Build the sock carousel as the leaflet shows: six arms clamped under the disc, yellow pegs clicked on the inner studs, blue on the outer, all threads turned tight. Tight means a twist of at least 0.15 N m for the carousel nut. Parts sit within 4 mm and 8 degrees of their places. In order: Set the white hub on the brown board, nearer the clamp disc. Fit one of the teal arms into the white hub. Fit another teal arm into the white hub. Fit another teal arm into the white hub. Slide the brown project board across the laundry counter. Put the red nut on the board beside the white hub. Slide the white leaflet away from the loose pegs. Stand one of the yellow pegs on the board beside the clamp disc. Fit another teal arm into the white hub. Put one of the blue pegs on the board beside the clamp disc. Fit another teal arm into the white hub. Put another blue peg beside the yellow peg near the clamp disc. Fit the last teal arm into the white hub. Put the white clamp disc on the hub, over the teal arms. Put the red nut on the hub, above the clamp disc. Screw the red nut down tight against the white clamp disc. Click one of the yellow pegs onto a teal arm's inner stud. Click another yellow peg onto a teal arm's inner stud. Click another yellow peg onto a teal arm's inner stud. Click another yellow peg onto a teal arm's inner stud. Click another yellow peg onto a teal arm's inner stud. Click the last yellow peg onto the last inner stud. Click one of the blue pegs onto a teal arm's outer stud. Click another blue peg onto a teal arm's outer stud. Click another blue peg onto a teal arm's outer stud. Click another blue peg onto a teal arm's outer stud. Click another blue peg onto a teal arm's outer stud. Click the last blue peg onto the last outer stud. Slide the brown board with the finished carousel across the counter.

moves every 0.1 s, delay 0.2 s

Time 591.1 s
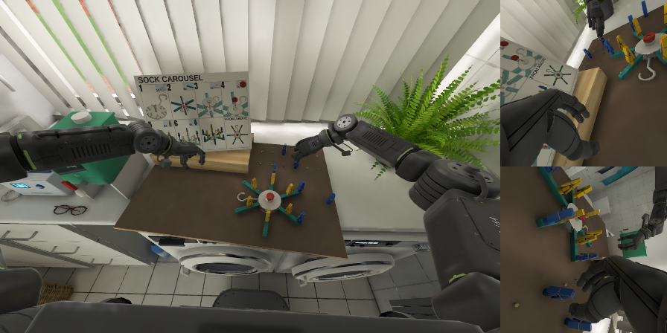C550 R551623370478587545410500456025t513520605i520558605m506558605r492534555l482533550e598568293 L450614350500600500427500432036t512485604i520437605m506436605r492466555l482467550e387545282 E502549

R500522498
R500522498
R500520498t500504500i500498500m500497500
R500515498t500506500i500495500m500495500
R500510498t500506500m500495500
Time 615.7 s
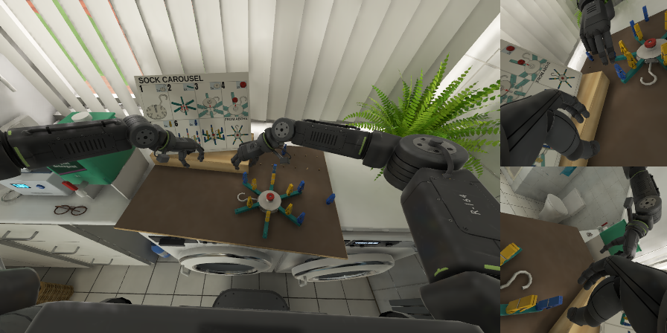C550 R495613349481596520403486479036t512515605i520564605m505564606r492534555l482533550e584560303 L450610350500600500427500432036t512485604i520437605m506436605r492466555l482467550e386544281 E502549

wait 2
B500505500
B500518500
B500532500
B500542500
B500546500
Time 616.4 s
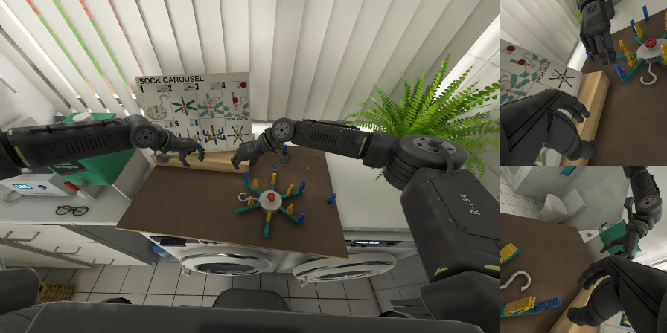C550 R495613349480596520403485479036t512515605i520564605m505564606r492534555l482533550e581560303 L450609350499600500427499432036t512485604i520437605m506436605r492466555l482467550e384544281 E502549

B500543500
B500533499
B500520499
hold
hold
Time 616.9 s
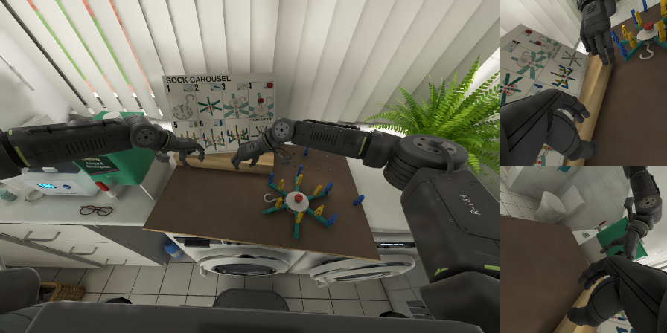C550 R496613349482596520403486479036t512515605i520564605m505564606r492534555l482533550e587560303 L452610350501600500427500432036t512485604i520437605m506436605r492466555l482467550e389543281 E502549

hold
hold
hold
hold
hold
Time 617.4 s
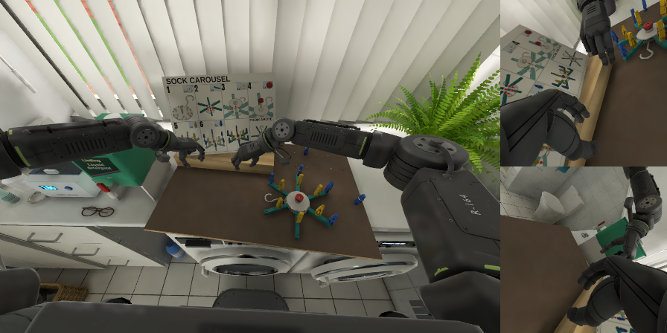C550 R495613349481596520403485479036t512515605i520564605m505564606r492534555l482533550e582560303 L450609350500600500427500432036t512485604i520437605m506436605r492466555l482467550e385544281 E502549

hold
R521500495500510499500t500503500i500498500m500497500
R539501490501520498500t500505500i500495500m500495500
R559502485501530497500t500505500i500495500e552467473
R570503482501536498500i500499500m500498499
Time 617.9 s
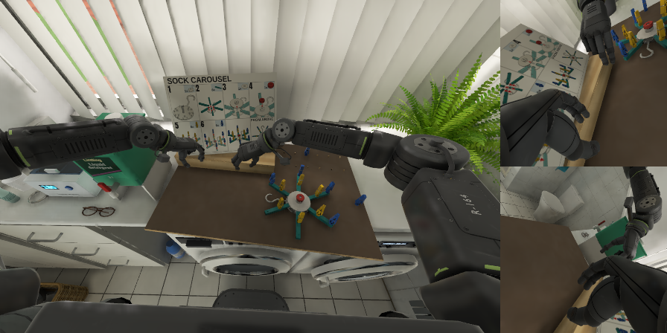C550 R497613349482596521403486481035t512515605i520563605m505563606r492534555l482533550e585560302 L451609350500600500427500432036t512485604i520437605m506436605r492466555l482467550e386544281 E502549

R576502480500539498500t501509498i499497499m500495498r500500499l501500498
R577502479499540499500t500502500i500499500m500498500r500500501l501500500
R576502479498541499500t500505499i500496500m500497500r500500499l500500499
R577503481499542498500t500496501i500500501m500502501r500500501l500500501
R578503482499543497500
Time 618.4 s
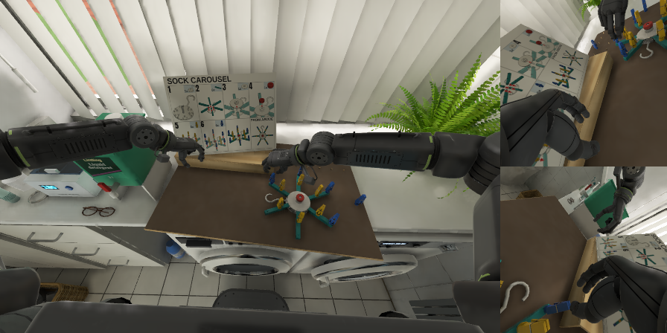C550 R525615343498596527405490529020t513524604i520558605m505556604r492534555l482533549e606547288 L451609350500600500427500432036t512485604i520437605m506436605r492466555l482467550e386544282 E502549

R580503483499543497500
R580503484498543497500t500499500
R581504484498542497500
R581504484497542497500
R581504483497542497500
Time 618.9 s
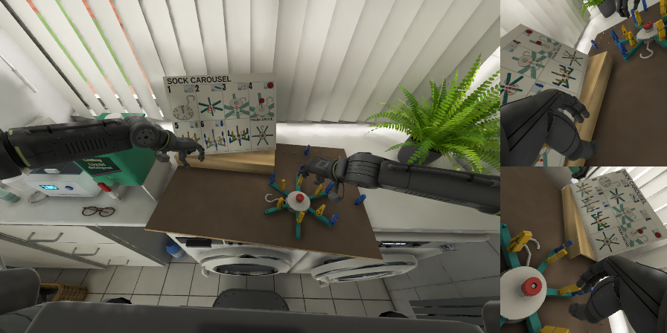C550 R556616336514597521437493577025t513520605i520558606m505558605r492534556l482533550e623553266 L451609350500600500427500432036t512485604i520437605m506436605r492466555l482467550e386544282 E502549

R579505484496542497500
R575506484496540497500
R563509487497533498500
R549512489498525498500
R531510493498516498500
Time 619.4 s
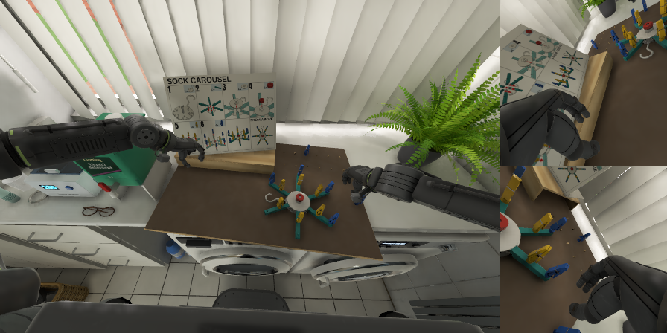C550 R589618329524597505489497599024t513521604i520558606m505558605r492534556l482533550e628554249 L451609350500600500427500432036t512485604i520437605m506436605r492466555l482467550e386544282 E502549

hold
hold
hold
R500499499500500500500
hold
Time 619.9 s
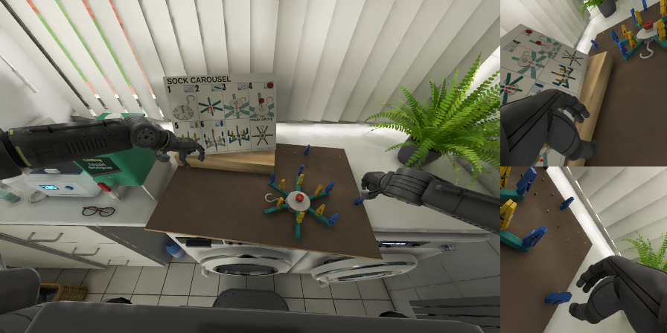C550 R601621326526597497512499599024t513521604i520558606m505558605r492534556l482533550e629555245 L451610351500600500427500432036t512485604i520437605m506436605r492466555l482467550e386544282 E502549

hold
hold
hold
hold
R498500499
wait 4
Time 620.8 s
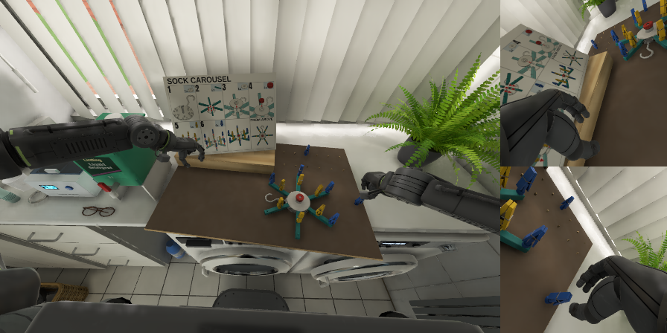C550 R601621326526597497512500599024t513521604i520558606m505558605r492534556l482533550e629555245 L451609350500600500427500432036t512485604i520437605m506436605r492466555l482467550e386544282 E502549

R499509499
R498519500e498502512
R498525500e498501513
R498525500e497503513
R499525499
R499523498t500503500i500496500m500497500
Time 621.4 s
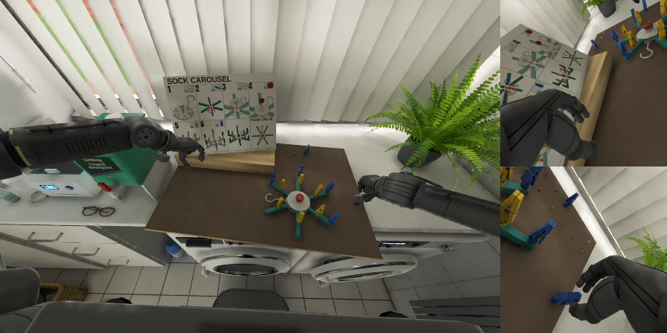C550 R601627327526597497512500599024t513521604i520558606m505558605r492534556l482533550e629555248 L451609351500600500427500432036t512485604i520437605m506436605r492466555l482467550e386544282 E502549

R500518498t500505500i500494500m500495500
R500511498t500505500i500493500m500495500
R500506499t500504500i500493500m500495500
Rt500504500i500493500m500495500
Rt500504500i500493499m500495500
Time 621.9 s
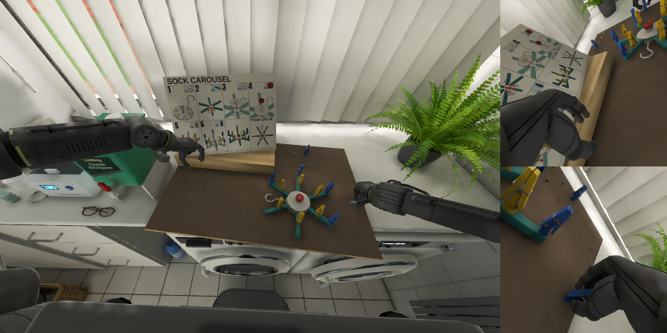C550 R601635326526597497512500599014t513525604i520551606m505553605r492534556l482533550e628557251 L451610350500600500427500432036t512485604i520437605m506436605r492466555l482467550e386544282 E502549

Rt500501500i500494499m500495500
Rt500502499i500497499m500499499
Rt500508497i499496498m500498498r500500499l500500499
Rt501514496i498494498m500496498r500500497l500500498
Rt502516495i498493497m500494497
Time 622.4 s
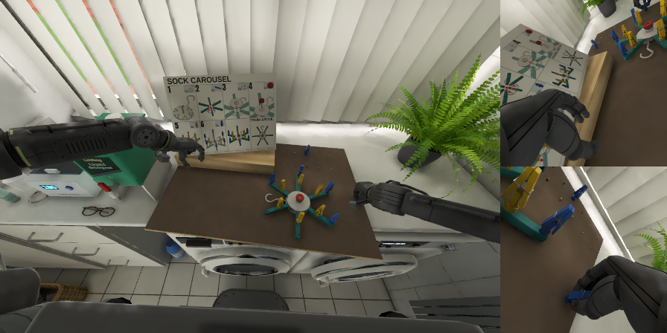C550 R601636327526597497512500599008t513526605i520546606m505548605r492534556l482533550e628557251 L451610350500600500427500432036t512485604i520437605m506436605r492466555l482467550e386544282 E502549

Ri498492497r500500497l501500498
Rt502513496l501500498
R499494499r500500498
R499486499r500500498l500500498
R500476499
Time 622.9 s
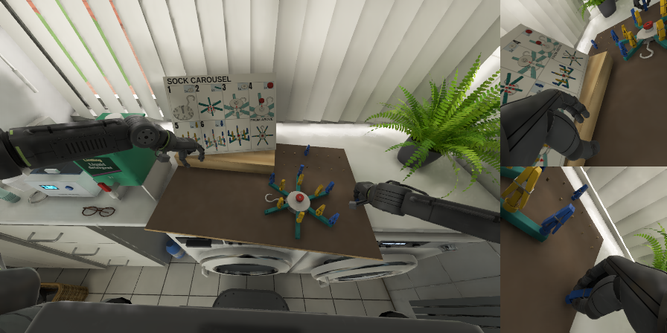C550 R601636326526597497512500599006t512528604i520546606m505548605r492534552l483533547e628557251 L451610350500600500427500432036t512485604i520437605m506436605r492466555l482467550e386544282 E502549

R500467499r500500498l500500498
R497459498
R491453498500499500500
R478455497500497500500r500501498l500501499
R460463495500494500500
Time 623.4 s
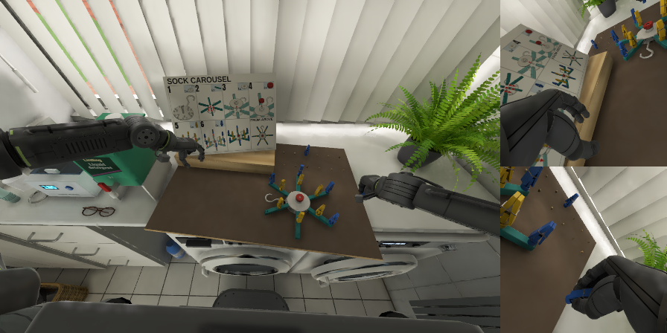C550 R600624326526597498512499599006t512528604i520546606m505548605r492533549l482533545e629555247 L451610350500600500427500432036t512485604i520437605m506436605r492466555l482467550e386544282 E502549

R442476493500491500500
R428487491499489500500e490495543
R420494491499488500500t503514496r499501499l500501499
R417497490500488500500
R415499489500488501500e467492571
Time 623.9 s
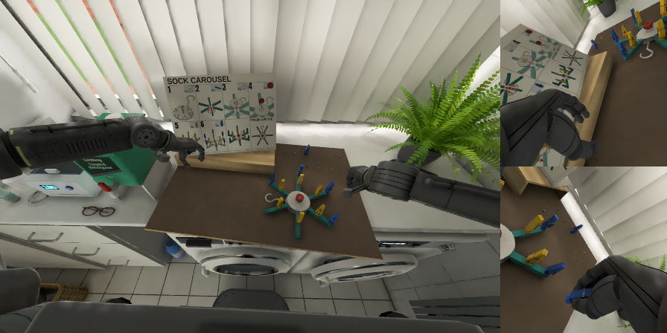C550 R580612325526597500502499600006t513528604i520546606m505548605r492534548l482534544e628553253 L451609351500600500427500432036t512485604i520437605m506436605r492466555l482467550e386544282 E502549

R414500489500487501500e454478576
R415499489500487501500e439465578
R416499489500487500500e430463573
R419501489499488500500e420464564
R422506489499488500500e415467554
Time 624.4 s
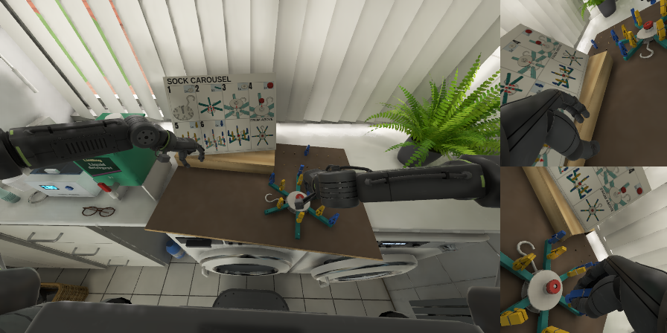C550 R545612321525597505484499599006t513528605i520546606m505548605r491535547l482535543e613548282 L451610350500600500427500432036t512485604i520437605m506436605r492466555l482467550e386544282 E502549

R434515490500490500500e418473541
R451528492500492500500e429485530
R470536495e445496520
R486537497500497501500e463504513
R495530498
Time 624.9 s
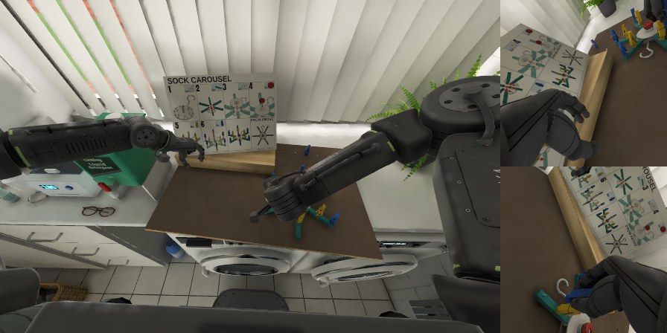C550 R518618318525596508470500596006t513528605i520546606m505548605r491535547l482535543e581536303 L451610350500600500427500432036t512485604i520437605m506436605r492466555l482467550e387544282 E502549

hold
hold
R501502498
hold
R501500499
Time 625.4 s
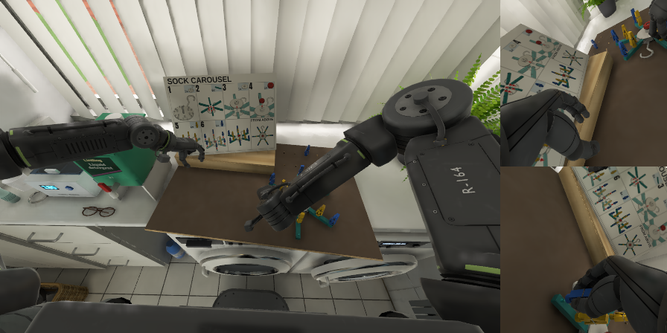C550 R515628317524597508469500595006t513528605i520546606m505548605r491535547l482535543e570538307 L451610350500600500427500432036t512485604i520437605m506436605r492466555l482467550e386544282 E502549

hold
Rt501514495m499495498r500501500
hold
R502499499
hold
hold
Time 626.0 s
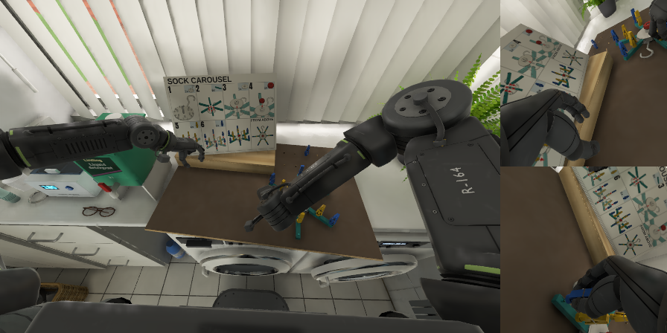C550 R515628317524597508469500595006t513528604i520546606m505548605r491536547l482535543e570538307 L451610350500600500427500432036t512485604i520437605m506436605r492466555l482467550e386544282 E502549

hold
R501500499500501500500
R502501499501505503500
R503502498501508505500
R503504498501508505500
R502505498
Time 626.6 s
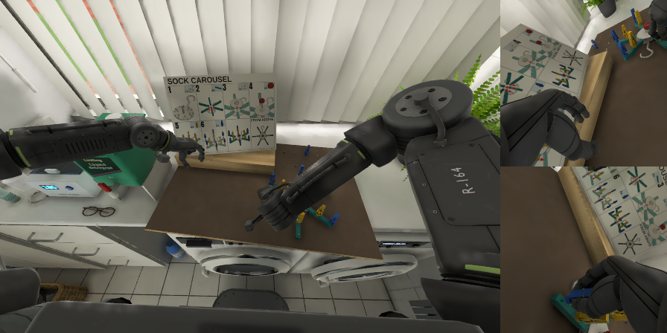C550 R516628317523597508470500595006t513528604i520546606m505548605r491536547l482535543e571539307 L451610350500600500427500432036t512485604i520437605m506436605r492466555l482467550e386544282 E502549

R501506498
R501507499
R501506499
hold
hold
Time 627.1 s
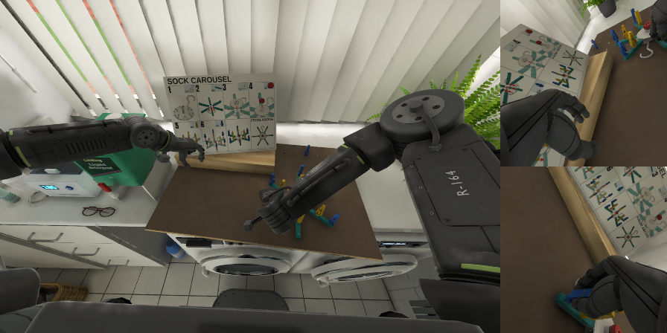C550 R516630317520598507477498597006t513528604i520546606m505548605r491536547l482535543e572542307 L451610350500600500427500432036t512485604i520437605m506436605r492466555l482467550e386544282 E502549

hold
R502502499t503519493i498489496m500493497
R502503499t504522491i498487495m500491496
R502504498
R502506498
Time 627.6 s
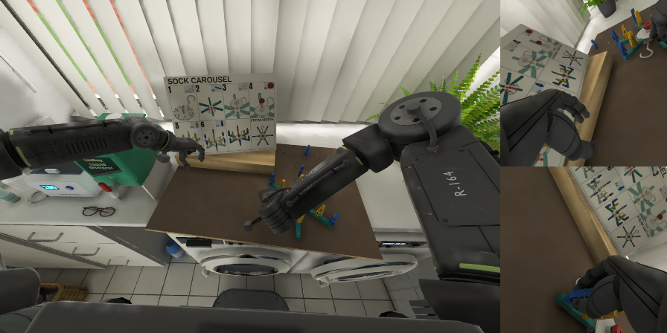C550 R516631317520598507477498597006t512529604i520546606m505548605r491536547l482535543e572543307 L451610350500600500427500432036t512485604i520437605m506436605r492466555l482467550e386544282 E502549

R502508498i495488495
R502510499
R502511499e496507501
Re497505501
R501507498
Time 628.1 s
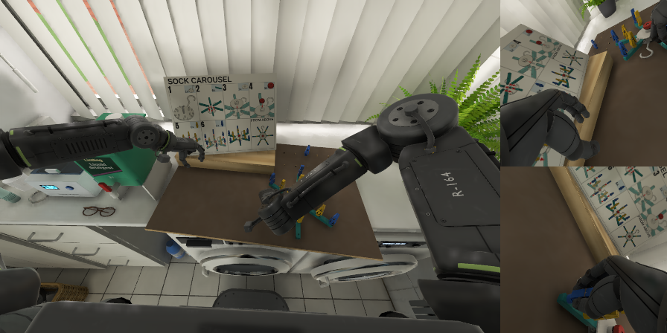C550 R516632318520598507477497597005t512529604i520546606m505548605r491536547l482535543e572544308 L451610350500600500427500432036t512485604i520437605m506436605r492466555l482467550e387544282 E502549

hold
hold
hold
R501500499500500500500
hold
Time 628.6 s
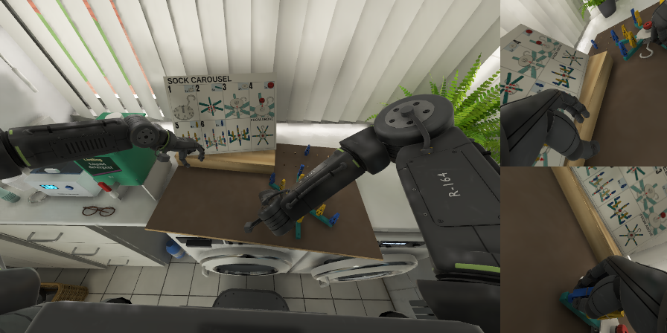C550 R516633317520598507477497597005t512529604i519546606m505548605r491536547l482535543e571544308 L451609351500600500427500432036t512485604i520437605m506436605r492466555l482467550e387544282 E502549

hold
hold
R501500499
hold
hold
R501500499
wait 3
Rt505522490
Rt505520492i498489495m500492497
Rt502509497i499495498m500496499 L501492499
Rt499500500i500501500m499500500 L501483499
Rt500499500m499501500 L501482499
R501500499t500499500i500502500m500502500 L501487498
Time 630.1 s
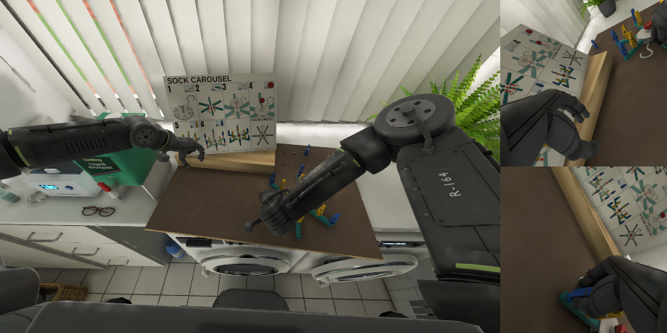C550 R516633317520598507477497597006t513529604i519546606m506549605r491536547l482535543e571544307 L451609350500600500427500432036t512485604i520437605m506436605r492466555l482467550e386543282 E502549

Rt500498500i500502500m500502500
R501499499t500496500i500504500m500504500
R501494499t500492500i500511500m500508500r500500503l501498502
R501486498t501494500r500499503l500499502 L501499499
R503476499499499501500t501497500r500498506l500499505
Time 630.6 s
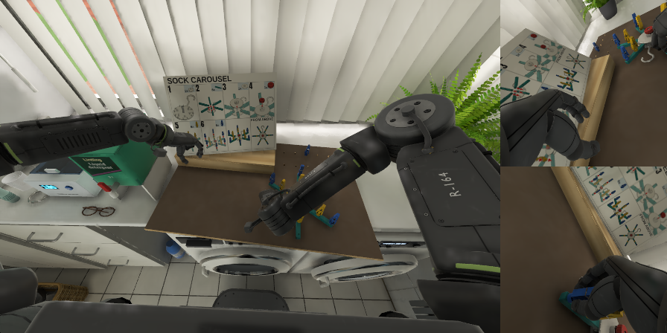C550 R516633317520598507477497597012t512525604i519549606m505552605r491536547l482535543e571544307 L451604350500600500427500432036t512485604i520437605m506436605r492466555l482467550e386542281 E502549

R506469500499498501500i501502499l500499504
R517468502499494502500r500500503l500500502e531469485
R531471505498490504500r500500502l500500501e552474474
R548478508497484506500r500500502l500500501e583490456
R562485510495479508500l501499502e606512433
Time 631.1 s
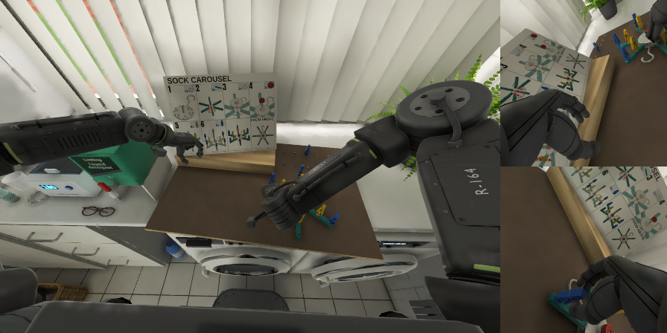C550 R518624317519598507475498597026t513520604i520559605m505559605r491534553l482533548e576537305 L451604350500600500427500432036t512485604i520437605m506436605r492466555l482467550e386542281 E502549

R572490511494476508500l501500501e606523416
R576492512494475509500l501500501e590526408
R573493512495476509500e562521418
R565493513496478508500e542515433
R546493511498484506500
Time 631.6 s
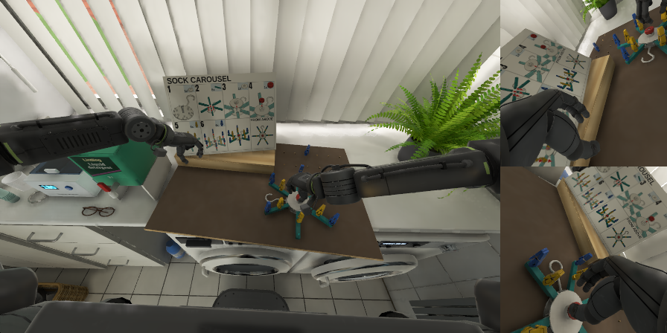C550 R541618322508600502449502586026t513520604i520559605m505559605r491534555l482533550e613539279 L451604350500600500427500432036t512485604i520437605m506436605r492466555l482467550e385542280 E502549

R525495507500491504500
R510497503
R503499500
hold
hold
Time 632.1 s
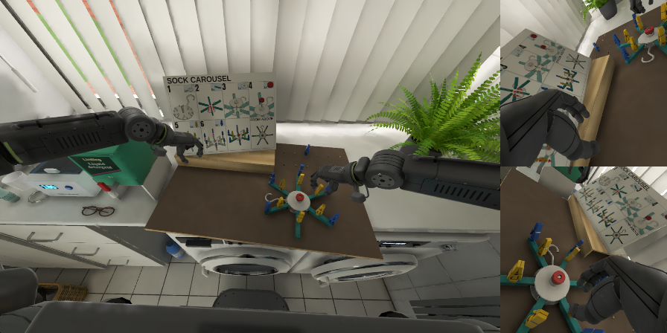C550 R559616326500600500432500573026t513520604i520559605m505559605r491534555l482533550e624543261 L451604350500600500427500432036t512485604i520437605m506436605r492466555l482467550e385542281 E502549

hold
hold
hold
R499500499 L499500499
hold
R499499498
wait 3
B499502500
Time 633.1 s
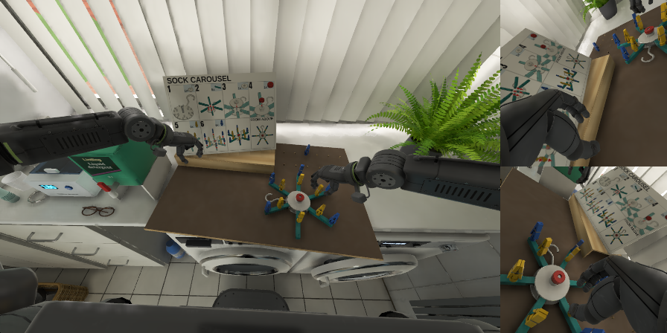C550 R559616325500600500432500573026t513520604i520559605m505559605r491534555l482533550e624543261 L450604350500600500427500432036t512485604i520437605m506436605r492466555l482467550e385542281 E502549

B495510500
L499499499 B489521500
B487527500
B489521501
B495509501
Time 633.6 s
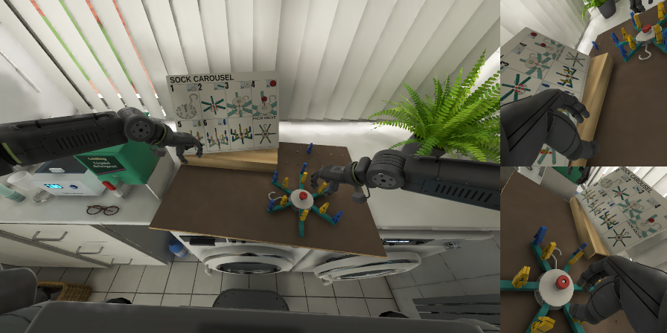C550 R558616325500600499432500573026t513520604i520559605m505559605r491534555l482533550e624542261 L449604350499600499427499432036t512485604i520437605m506436605r492466555l482467550e385542280 E502549

R505503502
hold
hold
hold
hold
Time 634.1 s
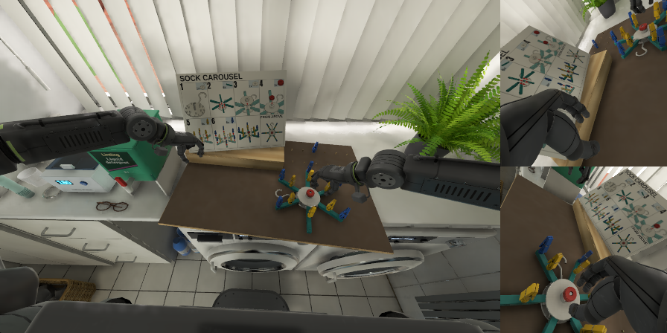C550 R559616326500600499432500573026t513520604i520559605m505559605r491534555l482533550e623543261 L451604351500600499427499432036t512485604i520437605m506436605r492466555l482467550e385542281 E502549

hold
hold
hold
hold
hold
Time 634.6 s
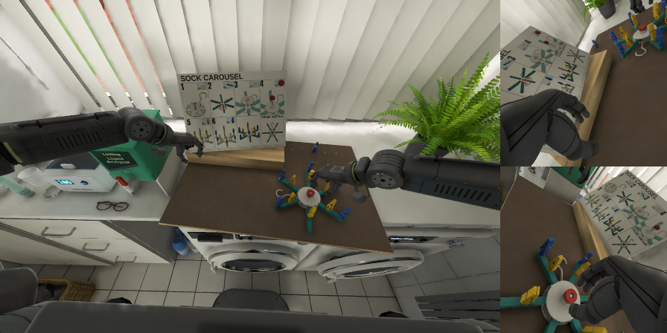C550 R559616326500600500432500573026t513520604i520559605m505559605r491534555l482533550e625543261 L450604351500600500427500432036t512485604i520437605m506436605r492466555l482467550e386542281 E502549

hold
hold
R505500519503508499500m500499500e497505509
R511501540505518498500i500499500e494512517
R516502561508527497500
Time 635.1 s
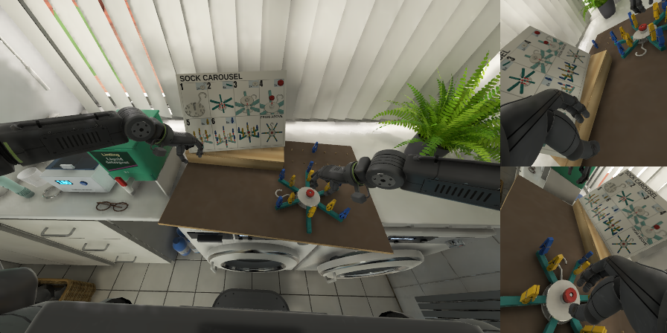C550 R559616326500600500432500574026t513520604i520559605m505559605r491534555l482533550e624543261 L450604351500600500427500432036t512485604i520437605m506436605r492466555l482467550e386542281 E502549

R519502572510532496500
R520501579511535495500
R520501582511537494500
R519501583511537493500e460511554
R519501583510538492500e451511557
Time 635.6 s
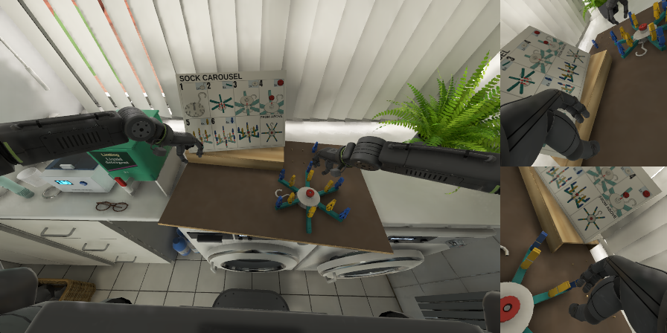C550 R566617352507599508465495594025t513520604i520558605m505558605r491534555l482533550e619546272 L450604351500600500427500432036t512485604i520437605m506436605r492466555l482467550e385542281 E502549

R519502582509537491500e441512558
R518503579508536490500e431517555
R514506566507530491500e433521545
R510508549505523492500e439522534
R506507528504514495500
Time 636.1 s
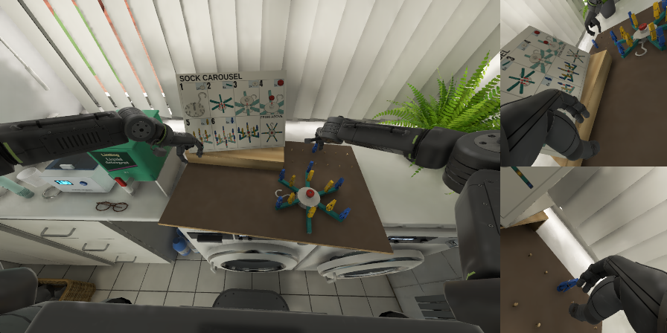C550 R575619386523597510514486598025t513520604i520558605m505558605r491534555l482533550e600551294 L450604350500600500427500432036t512485604i520437605m506436605r492466555l482467550e386542280 E502549

R503504513
hold
hold
hold
hold
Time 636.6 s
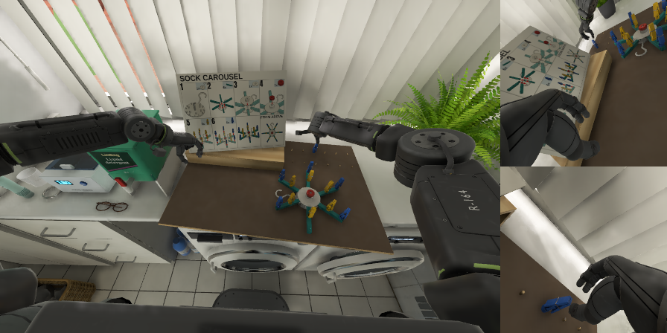C550 R577621396530595509529482594025t513520604i520558605m505558605r491534555l482533550e585557303 L450604350500600500427500432036t512485604i520437605m506436605r492466555l482467550e386542280 E502549

R501509499500501500500
R502519498
R502525498
R501527498
R501525499
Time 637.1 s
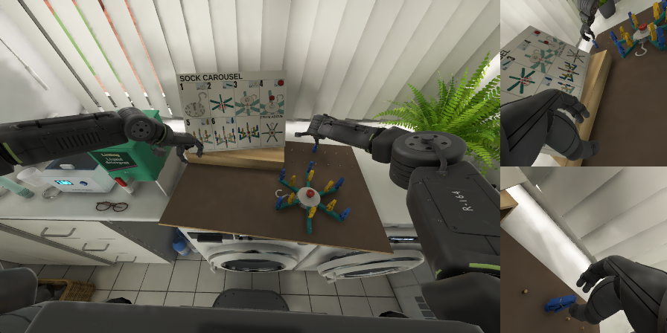C550 R577625396530595509530482594025t513520604i520558605m505558605r491534555l482533550e583559303 L450604350500600500427500432036t512485604i520437605m506436605r492466555l482467550e386542280 E502549

R501524498t500503500i500498500m500497500
R500518498t500505500i500496500m500495500
R500511498m500495500
Rt500504500i500496500m500495500
R501502498t500504500i500496500m500495500
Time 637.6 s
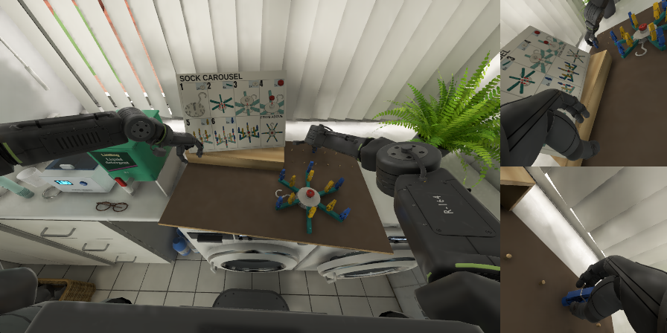C550 R578634396530595509530482594019t513523604i520555605m505554605r491534555l482533550e580565303 L450604350500600500427500432036t512485604i520437605m506436605r492466555l482467550e386542280 E502549

Rt500504500i500496500m500495500
Rt500504500i500496500m500495500
Rt499499500i500496500m500494500
Rm500500499
Rt500507498i499499499m500498498
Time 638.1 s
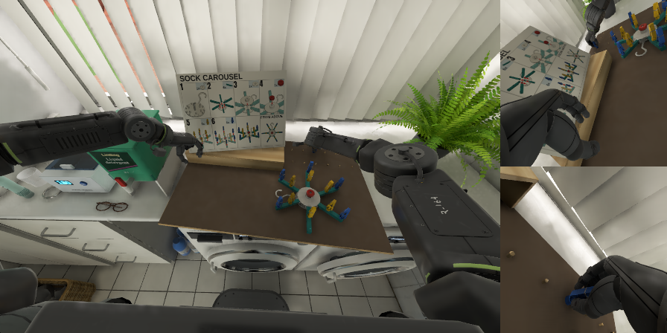C550 R578635396530595509530481594009t513527605i520550605m505548606r491534555l482533550e579566303 L450604350500600500427500432036t512485604i520437605m506436605r492466555l482467550e386542280 E502549

Rt501514496i499498499m500497497r500500498l500500498
Rt502516495i499497498m500494497
Ri499495498m500493497r500500497
Rt501513496l501500498
Rm499492497r500500498
